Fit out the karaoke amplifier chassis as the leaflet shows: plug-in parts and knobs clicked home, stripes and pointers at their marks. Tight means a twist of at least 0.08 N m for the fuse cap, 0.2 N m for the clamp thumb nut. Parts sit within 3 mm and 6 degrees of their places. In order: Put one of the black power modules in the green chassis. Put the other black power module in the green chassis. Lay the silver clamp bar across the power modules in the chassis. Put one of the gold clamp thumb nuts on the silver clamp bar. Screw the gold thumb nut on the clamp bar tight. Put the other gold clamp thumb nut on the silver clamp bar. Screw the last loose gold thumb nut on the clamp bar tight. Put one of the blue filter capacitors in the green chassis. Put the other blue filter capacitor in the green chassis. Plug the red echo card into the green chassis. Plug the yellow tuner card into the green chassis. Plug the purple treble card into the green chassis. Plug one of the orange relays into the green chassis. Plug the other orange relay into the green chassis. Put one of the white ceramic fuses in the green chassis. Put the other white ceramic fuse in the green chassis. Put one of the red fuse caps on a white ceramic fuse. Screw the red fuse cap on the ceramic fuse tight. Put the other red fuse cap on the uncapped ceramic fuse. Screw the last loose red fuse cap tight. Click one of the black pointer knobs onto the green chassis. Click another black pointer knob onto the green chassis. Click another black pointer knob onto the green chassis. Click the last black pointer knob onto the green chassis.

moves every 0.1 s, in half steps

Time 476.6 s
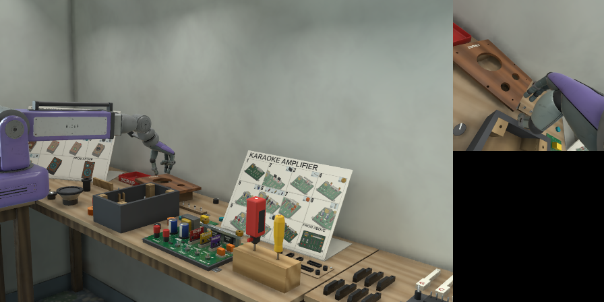C512 R441625740500600500574501567035t515523622i524573623m506573623r492532579l482532570e405572702

R583500415500474500500
R579498411500474500500
R573498407500474500500
R566498402500472498500
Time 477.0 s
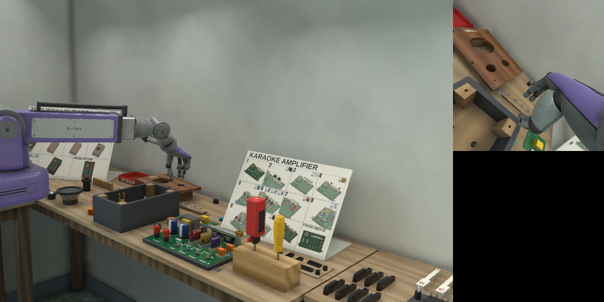C512 R459625720500600500559500581035t515523622i524573623m506573623r492532579l482532570e422572685

R560498398500470498500
R556498394498468500500
R556500394498466500500
R560500398498466500500
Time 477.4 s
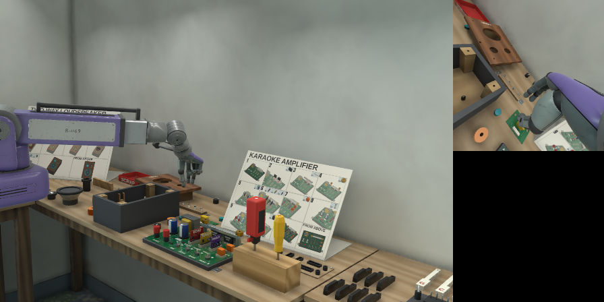C512 R470625699500600500539500592035t515523622i524573623m506573623r492532579l482532570e437573667

R569500404500466500500
R577500413500466500500
R585502419498468500500
R589504423498468500500
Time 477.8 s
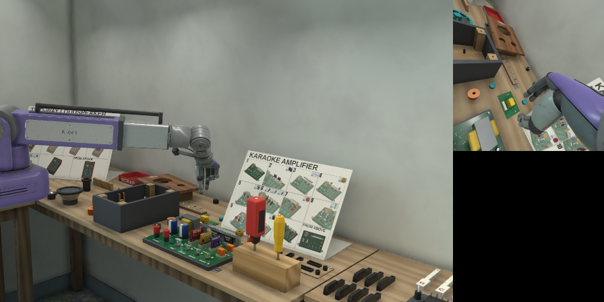C512 R486625682500600500517500599035t515523622i524573623m506573623r492532579l482532570e457573652

R591508427498470500500
R593516427500470500500
R589526431500470500500
R584538435498470500500
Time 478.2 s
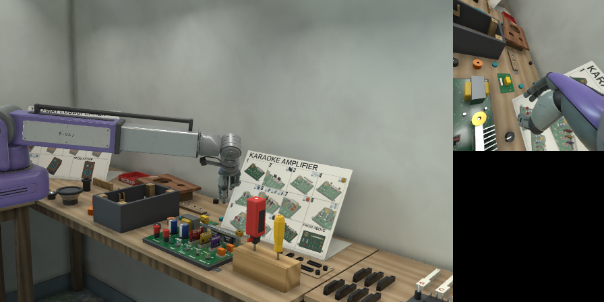C512 R502628669500600501498499600035t515523622i524573623m506573623r492532579l482532570e482576640

R572556445498470500500
R558572454498472500500
R533574473500478500500
R514560489500488498500
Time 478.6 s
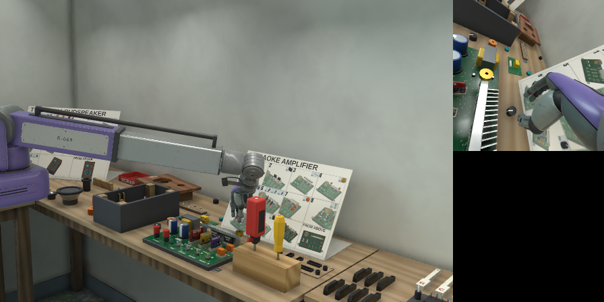C512 R515643659499600501477499597035t515523622i524573623m506573623r492532579l482532570e499588633

R502538496
R498516498
R496504500498500500500
hold
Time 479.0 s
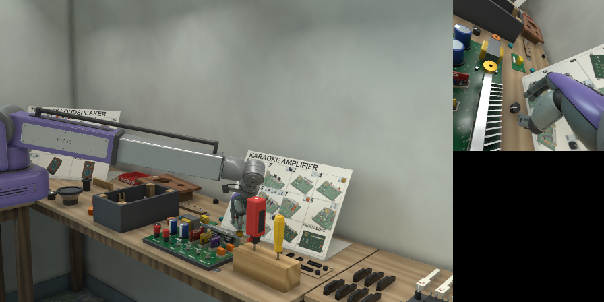C512 R515647659500600500476500597035t515523622i524573623m506573623r492532579l482532570e500593633

hold
R500498500
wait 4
R498498500
R496498502
R494498502
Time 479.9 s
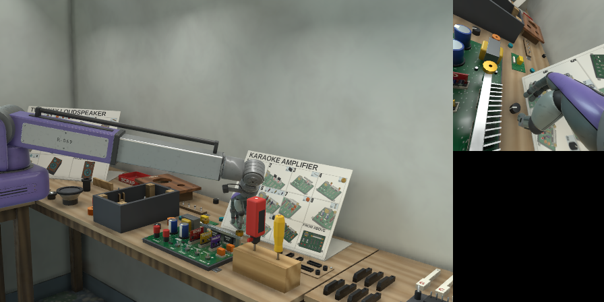C512 R515647659500600500476500597035t515523622i524573623m506573623r492532579l482532570e500593633

hold
hold
hold
R494512502500496500500
R488526504500492500500
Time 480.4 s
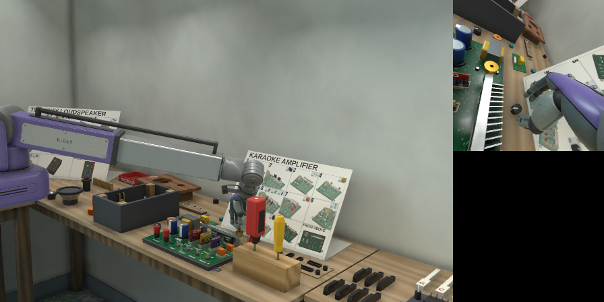C512 R514649659500600500475500597035t515523622i524573623m506573623r492532579l482532570e499593633

R488532504
R492528502500496500500
R496528502
R498528500
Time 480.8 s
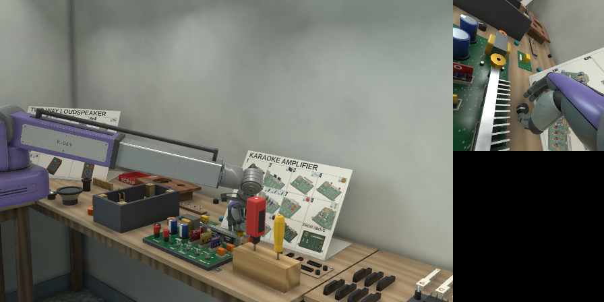C512 R512655660500600500472500596035t515523622i524573623m506573623r492532579l482532570e499599634

R500524500
R500516500
R498508500
hold
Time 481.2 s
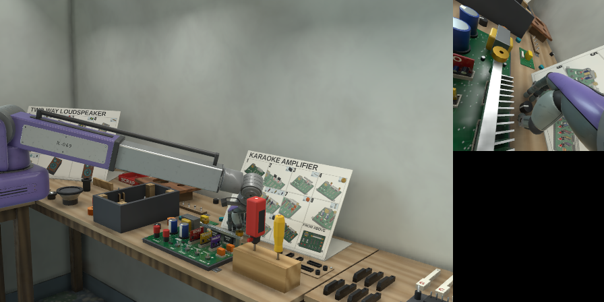C512 R513659660500600500472500596035t515523622i524573623m506573623r492532579l482532570e499602634

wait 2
Rt500503500i500497500m500496500
Rt500505500i500495500m500495500
Ri500495500m500495500
Rt500504500i500495500m500495500
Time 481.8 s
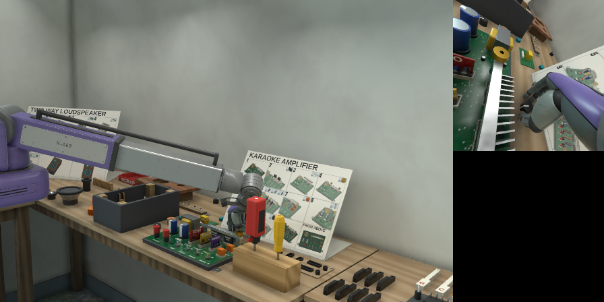C512 R513659660500600500472500596027t515527622i524568623m506568623r492532579l482532570e499602634

Rt500503500i500495500m500495500
Rt500503501i500495500m500495500
Rt500503500i500494499m500495500
Rt500499500i500495499m501500500
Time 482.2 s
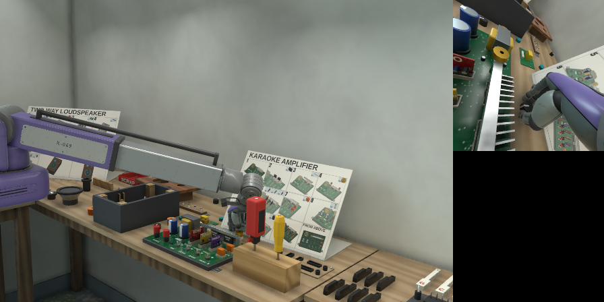C512 R512658660500600500472500596020t515529622i524563623m506564623r492532579l482532570e499602634

Ri500496499
Ri500499500
Rt500502500i500504501m500498500
Rt501510497i499500500m499494498r500499498l500500499
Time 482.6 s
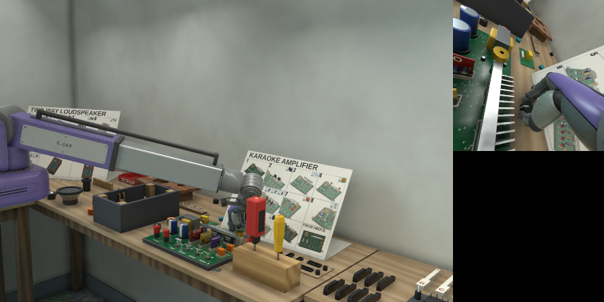C512 R512658660500600500472500596020t515528622i524560622m507564623r492532579l482532570e499602634

Rt502516495i499496499m499491497r500499496l501499497
Rt501513496l501499496
R498496500t500513496i499495499m500491496r500499496l501499496
R498494500t500515495i499494498m500490495r500499496l501499496
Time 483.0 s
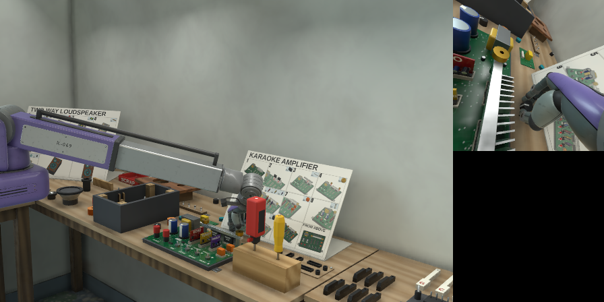C512 R512658660500600500472500596016t516531621i523560622m506563623r492531575l483531566e499602634

R500480500t500517494i499493498m500488495r500499496l501500496
R500462500r500499496l501500496
R498446498500512500500m499489496r500499496l501500496
R496440494500534500500r500499496
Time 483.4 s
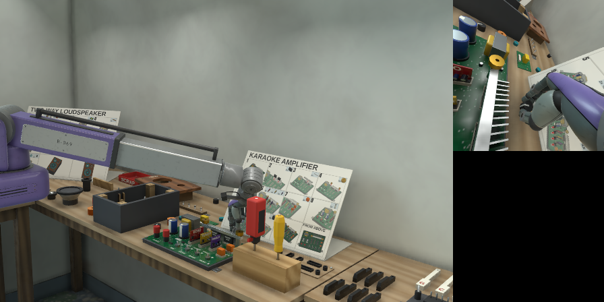C512 R513652660500600500475500597015t516531621i524559622m507563623r492529570l484531560e498597634

R491444484500556500500r500499496l500500497
R487452474502570498500t500519493m499488495r500499496
R483462465500574498500t501522491i498492498m500487494r500500496
R481472459500574500500t501524490i498491497m500485493
